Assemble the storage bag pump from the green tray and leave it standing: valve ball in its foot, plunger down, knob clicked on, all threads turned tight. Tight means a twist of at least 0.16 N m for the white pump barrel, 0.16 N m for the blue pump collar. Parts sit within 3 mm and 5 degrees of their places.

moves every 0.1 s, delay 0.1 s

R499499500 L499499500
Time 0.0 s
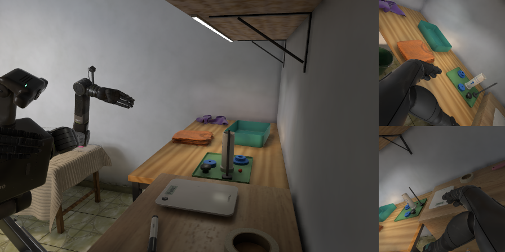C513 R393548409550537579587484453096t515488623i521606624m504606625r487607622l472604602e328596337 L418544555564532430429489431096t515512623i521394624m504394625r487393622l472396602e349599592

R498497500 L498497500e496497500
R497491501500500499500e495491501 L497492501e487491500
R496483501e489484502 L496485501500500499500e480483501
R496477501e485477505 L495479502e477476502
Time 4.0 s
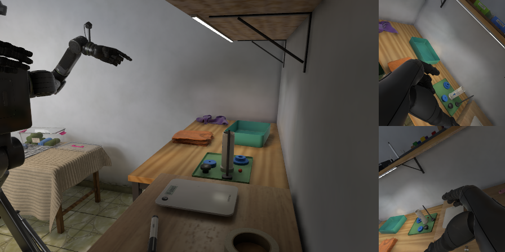C513 R393499410550537578587483453096t515488623i521606624m504606625r487607622l472604602e304542349 L418494556564531430429489431072t515512623i515395624m506457575r490460567l478462563e317527602

Rm500499500 Ll500499497
Ri498500500m500488501r500494501l500499500 Ll501500499
Ri496500500m500457488r500467498l502482507
Ri495500500m502442464r502438474l505451500
Rm502455454r502444453l507437475
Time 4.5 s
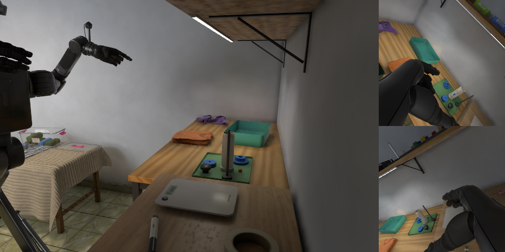C513 R393499410550537579587483453095t515488623i519606624m504590625r487596623l472600604e304542349 L418494556564531430429489431072t515512623i515395624m506457575r490460566l479461560e317527602

Ri498500500m502479465r503468451l505455455
Rl503483458
Rm500498493r500499490l500499479
Rm500500495l501500496
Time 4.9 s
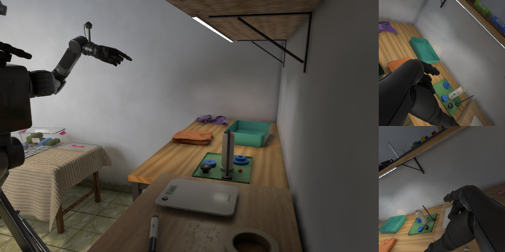C513 R393498410550537579587483453071t515488623i516605624m506544579r490540572l478538567e304542349 L418494556564531430429489431072t515512623i515395624m506457575r490460566l479461560e317527602

Rr501500498l501500498
hold
Rr500500498
Rr500500498
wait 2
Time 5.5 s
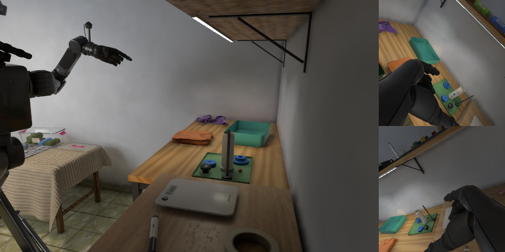C513 R393498410550537578587483453072t515488623i516605624m506544574r490540567l479539560e304542349 L418494556564531430429489431072t515512623i515395624m506457575r490460566l479461560e317527602

Rr500501499
Rt500502500i500499500 Lt500498501i500506502
R502504500500501502500t500505501i500496501 L502501496501501500500t500493502i500513502
R504510501499502503500 L504504492502503499500t500488501i500516501e510507502
R509521504496504506500t500507501i500493501 L507510484505507499500t500487501i500512500e523516505
R514533506494506509500t500508502i500491502m500500499l500501499 L511516477507510498500t500490500i500509500e534525506
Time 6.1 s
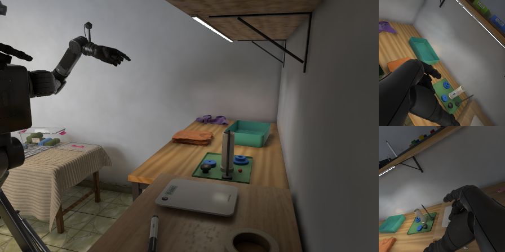C513 R393500410550538578586485452066t515492624i516602625m506544574r490540566l479539560e305542349 L418495555563532429428490431060t515507624i515407626m506457575r490460566l479461560e318528602

R518544509492508512500t500502500i499497500m501500500 L514521470510514497500i500511500e532522505
R520553511491510514500t500504501i500496501 L517525465511516497500i500511500
R521555512490510515500t500510501i500491501m500500498r500500498l500500498 L517526462512517497500t500498498i500511500
R521557513489510515500t500499500i500499500m499500500r499500500l500499500 L517527460512518497500t500493499i500507500
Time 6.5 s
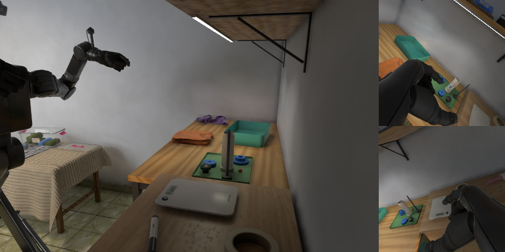C513 R399516413551552569583492445058t515497625i515596626m507544574r490540566l479539559e310543350 L423503545552538424417499444042t515496625i515421626m506457575r490460566l479461560e329535604

R520552511490510514500t500503500i500497500m500500499r500500499l500500499 L516526461512518497500t500490500i500506500e521489504
R518547510491509513500t500494499i500506499m500500501r500500501l500500501 L517527460512518497500t500489500i500505500
R514534507493507510500t500497499m500500501 L517526461511517496500t500489500
R509522504495504506500 L516526461511517496500t500489500
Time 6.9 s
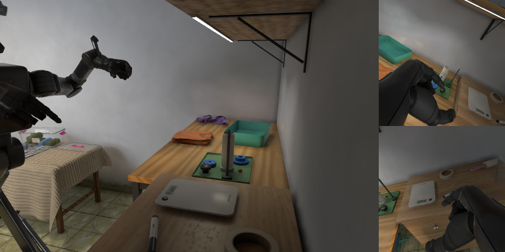C513 R407537417547569554576499435052t515501625i515592626m506544573r490540565l479539559e322546355 L428514530535549420407510466029t515487625i515429626m506457574r490460566l479461560e338532606

R504511501498502503500 L516526461512517497500t500496499i500507498m500500499l500500499
R501505499 L516526460512517497500t500501500i500501500m500499500
L516526460512517496500t500498500i500499500
L516527459511517496500t501491499i501505499m500500499r500500499
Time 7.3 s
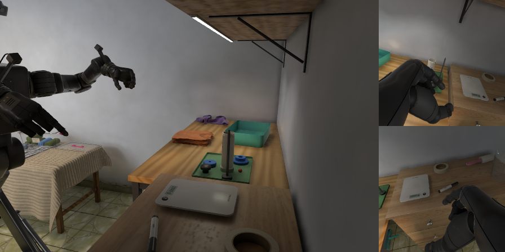C513 R409543418545574550574500433057t515497624i515596626m506544574r490540566l478539559e325546357 L434525515519560423402518490019t515479624i515434625m506457574r490460566l479461559e352527606

L516527460512518496500t500499500i500499500m499500500r500501500
L516526460512517497500t500499500r500500501
L514524463511516497500m500500501r500500501l500500501
L512521466509514497500
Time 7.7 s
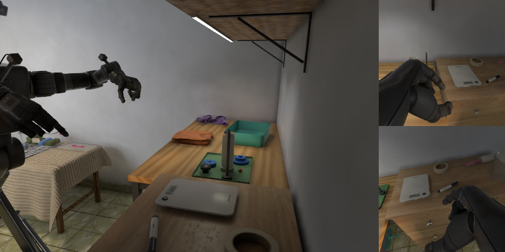C513 R409543418545574550574500433057t515497624i515596626m506544574r490540566l478539559e325546357 L440536501504571430404522516016t515476624i516433625m506456574r490460566l479461559e371522602

L509515476507510498500
L506510483505507498500
L502504492
hold
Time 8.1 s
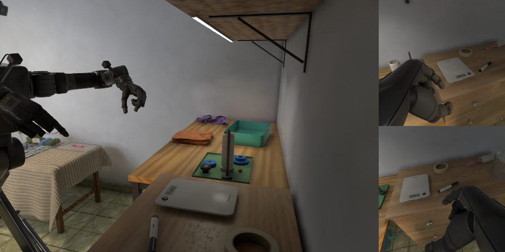C513 R409543418545574550574500433057t515497624i515596626m506544574r490540566l478539559e325546357 L444543491496578438408521533017t515476624i515431625m506456574r490460567l479461560e384522596

L499499500500500500500
hold
hold
hold
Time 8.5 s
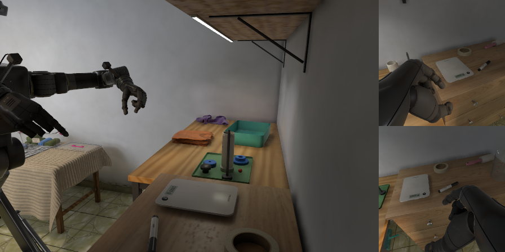C513 R409543418545574550574500433057t515497624i515596626m506544574r490540566l478539559e325546357 L444543490495578438409522534017t515476624i515431625m506456574r490460567l479461560e384522596

hold
hold
L498497499
R498499499
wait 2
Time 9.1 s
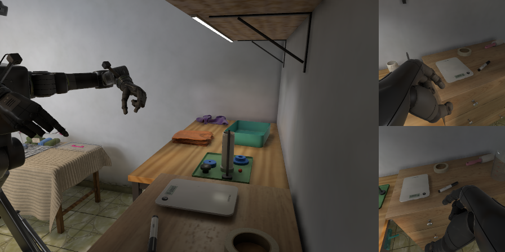C513 R409543418545574550574500433057t515497624i515596626m506544574r490540566l478539559e325546357 L444543490496579438409522534017t515476624i515431625m506456574r490460567l479461560e384522596

R499499499
hold
B500501500
B501505499
B503512498
B505520498
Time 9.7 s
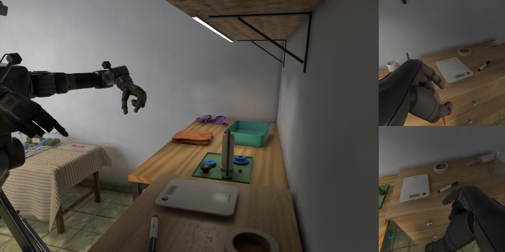C513 R409543418545574550574500433057t515497624i515596626m506544574r490540566l478539559e326546357 L444543490496579438409522534017t515476624i515431625m506456574r490460567l479461560e385522596

B507528497
B509536496
B510542495
R501499501 B512548494
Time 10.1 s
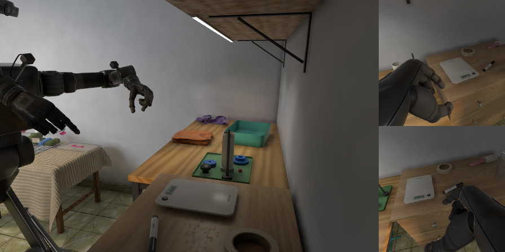C513 R416543425546574549573500432057t515497624i515596626m506544574r490540566l478539559e332546365 L451543497495579438409522535017t515476624i515431625m506456574r490460567l479461560e393522603

B513552494
B514557493
B515560493
B516565492
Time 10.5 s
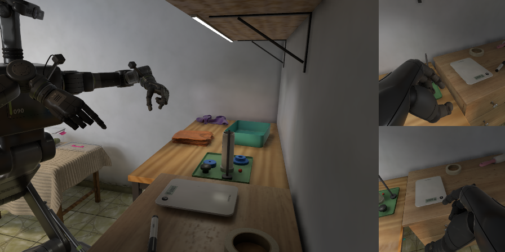C513 R428543438546574549572500431057t515497624i515596626m506544574r490540566l478539559e345546381 L465543509494579438409522536017t515476624i515431625m506456574r490460567l479461560e410522618

B516566492
B517568492
B517569492
B517568492
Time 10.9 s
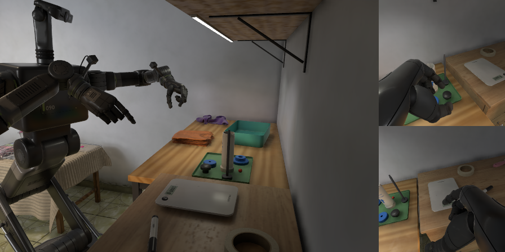C513 R448543457547574547570500429057t515497624i515596626m506544574r490540566l478539559e361546400 L486543527492578438410522539017t515476624i515431625m506456574r490460567l479461560e432522636

B516566492
B516563492
B515561492
B514556493
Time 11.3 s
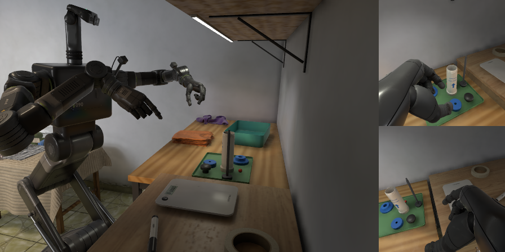C513 R467543475548574546569500427057t515497624i515596626m506544574r490540566l478539559e379546420 L507543544491578439411522541017t515476624i515431625m506456574r490460567l479461560e455521654

B513553494
B512547495
B510541495
B508534496
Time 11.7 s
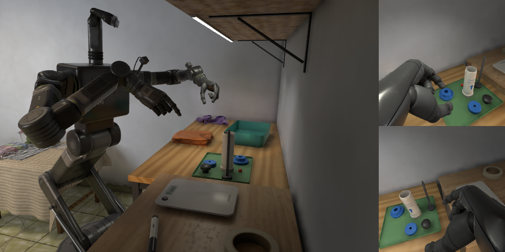C513 R482543489549574545567500426057t515497624i515596626m506544574r490540566l478539559e393546435 L524543557490578439412522542017t515476624i515431625m506456574r490460567l479461560e474521667

B506527497
B505520498
B503512498
hold
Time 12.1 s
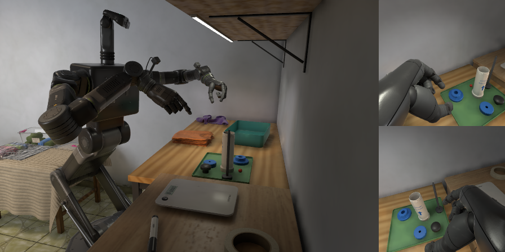C513 R490543496550574545567500426057t515497624i515596626m506544574r490540566l478539559e400546443 L533543564489578439412522543017t515476624i515431625m506456574r490460567l479461560e484521675

hold
hold
hold
hold
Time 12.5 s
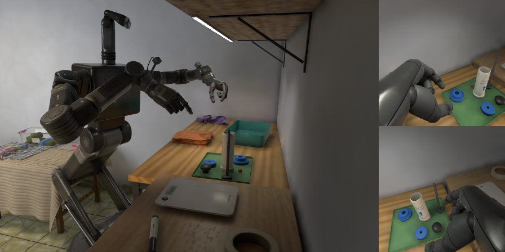C513 R491543496550574545567500425057t515497624i515596626m506544574r490540566l478539559e401546444 L533543564489579439413522544017t515476624i515431625m506456574r490460567l479461560e485521675

hold
hold
hold
L499499498
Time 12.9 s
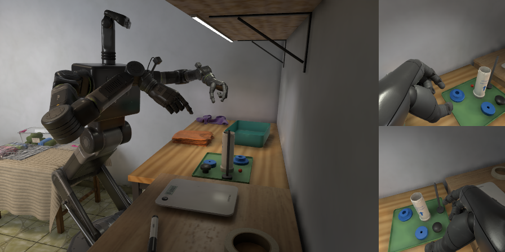C513 R491543497550574545567500425057t515497624i515596626m506544574r490540566l478539559e402546444 L533543564489578439412522543017t515476624i515431625m506456574r490460567l479461560e485522675

L500502495501501500500t500497500i500502500r500500499l500500499
L502506489502503499500t500493499i500507499m500500498r500500498l500500498
L506514478504506498500t500498500i500502500m500500499r500500499l501500500
L509521467506509497500i499499500m500500501
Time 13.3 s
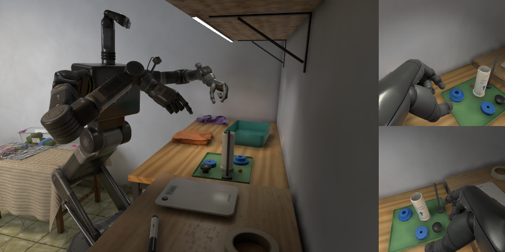C513 R491543496550574545567500425057t515497624i515596626m506544574r490540566l478539559e402546444 L534544563488579440413521545013t515473624i516433625m506457574r490460566l478461559e487522674

L512528456507512497500m500500501r500500501
L513531450508514497500
L514533448509514496500
R499499500 L513534448510514496500
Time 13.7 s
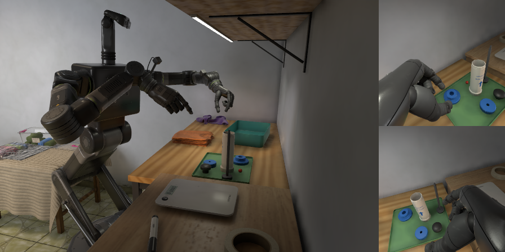C513 R491543496550574545567500425057t515497624i515596626m506544574r490540566l478539559e402546444 L538554548483584449422520559014t515473624i515433625m506457574r490460566l479461560e500523661

L514534448509514495500e532506442
L513533448509514496500
L514532449509514495500
L513534448509514495500
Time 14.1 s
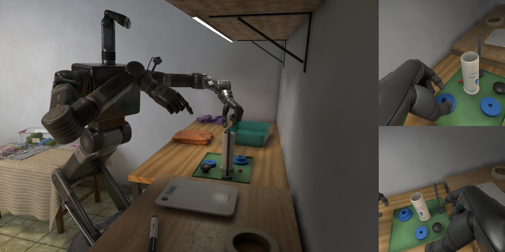C513 R491543496550574545567500425057t515497624i515596626m506544574r490540566l478539559e402546444 L544568529479591464435515575014t515473624i515433625m506456574r490460566l479461560e513526640

L514534448509514495500
L514534448509514496500
L514533448509514496500
L513532451508513495500
